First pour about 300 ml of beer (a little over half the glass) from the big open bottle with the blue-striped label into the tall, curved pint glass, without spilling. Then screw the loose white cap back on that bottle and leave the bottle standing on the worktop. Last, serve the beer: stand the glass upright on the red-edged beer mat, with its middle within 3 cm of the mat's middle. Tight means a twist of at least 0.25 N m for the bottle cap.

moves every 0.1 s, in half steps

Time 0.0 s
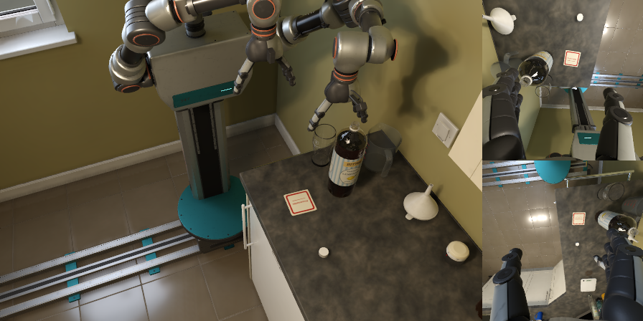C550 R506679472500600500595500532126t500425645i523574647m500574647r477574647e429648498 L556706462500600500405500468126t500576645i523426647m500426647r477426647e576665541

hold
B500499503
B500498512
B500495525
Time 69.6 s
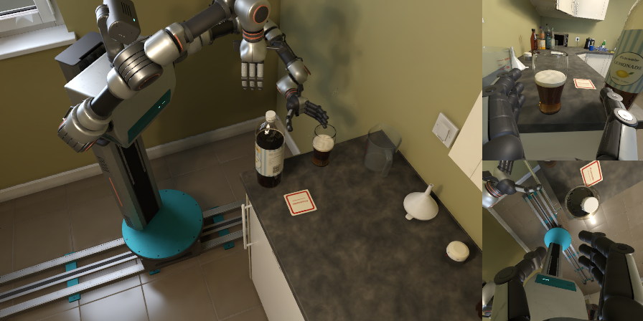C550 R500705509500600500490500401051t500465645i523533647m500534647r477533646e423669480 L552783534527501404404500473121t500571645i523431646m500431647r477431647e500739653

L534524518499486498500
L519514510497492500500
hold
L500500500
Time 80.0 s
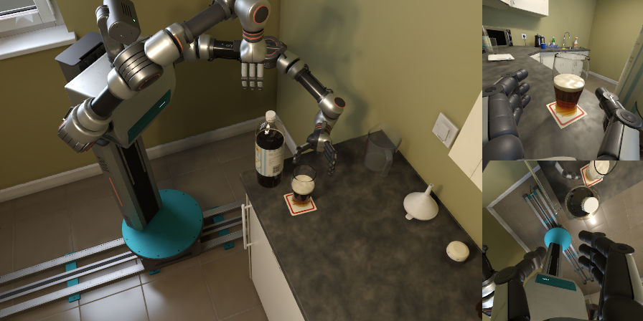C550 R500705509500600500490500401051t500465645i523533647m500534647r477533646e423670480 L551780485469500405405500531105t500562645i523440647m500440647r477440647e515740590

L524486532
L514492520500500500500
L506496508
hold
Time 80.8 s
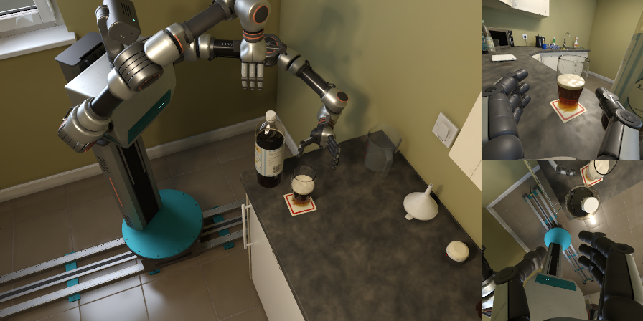C550 R500705509500600500490500401051t500465645i523533647m500534647r477533646e423670480 L554779489469500405405500531105t500562645i523440647m500440647r477440647e515739592

L500502500
hold
hold
hold
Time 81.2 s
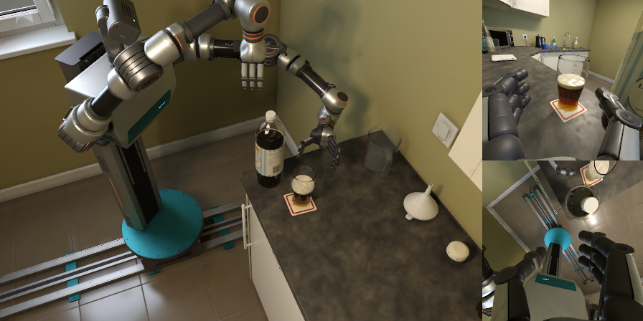C550 R500705509500600500490500401051t500465645i523533647m500534647r477533646e423670480 L554779489469500405405500531105t500562645i523440647m500440647r477440647e515739592

hold
hold
hold
hold
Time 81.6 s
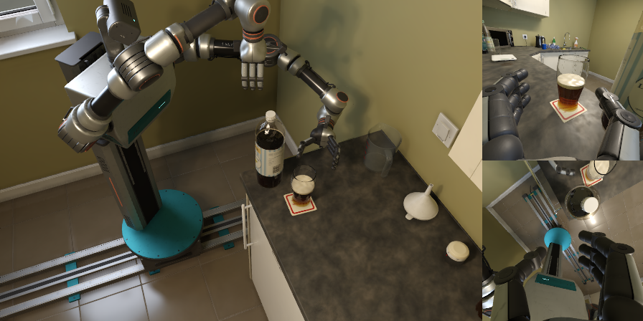C550 R500705509500600500490500401051t500465645i523533647m500534647r477533646e423670480 L554779489469500405405500531105t500562645i523440647m500440647r477440647e515739592

hold
hold
hold
hold
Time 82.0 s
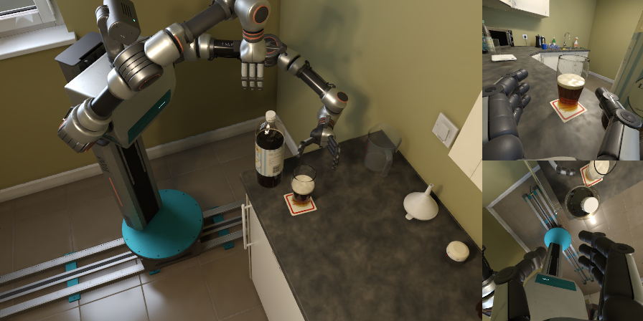C550 R500705509500600500490500401051t500465645i523533647m500534647r477533646e423670480 L554779489469500405405500531105t500562645i523440647m500440647r477440647e515739592

hold
hold
hold
hold
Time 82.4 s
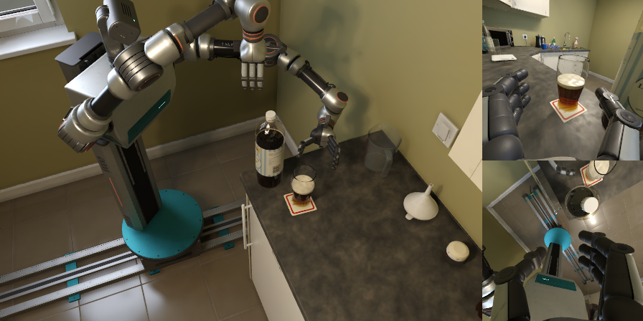C550 R500705509500600500490500401051t500465645i523533647m500534647r477533646e423670480 L554779489469500405405500531105t500562645i523440647m500440647r477440647e515739592

done
